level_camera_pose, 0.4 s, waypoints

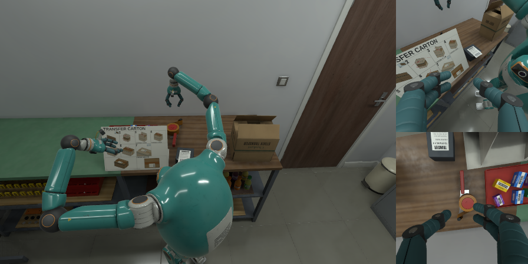R -133 808 1212, -1 100 -1, -100 -1 1, 40, tips 0 -29 145, 12 28 147, -12 28 146. L -391 782 757, 53 64 55, 72 -1 -69, 40, tips 0 29 145, 12 -28 146, -12 -28 146. Base. Camera 1135, 3 66 75, 100 -4 0
R467702553499600499400499501040t500500500i500500500m500500500 L402695439553564555572499431040t500500500i500500500m500500500 B500500500

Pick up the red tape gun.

R466741551499600499400499501059t500490500i500510500m500510500
